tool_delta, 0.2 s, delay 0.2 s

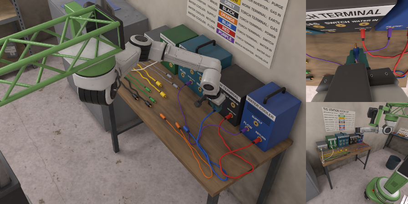R 281 1127 1156, 26 94 23, 67 0 -75, 16. Base. Camera 2085, -1 68 73, 100 2 0

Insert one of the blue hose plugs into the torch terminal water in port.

R535527517494500515484 B500500500
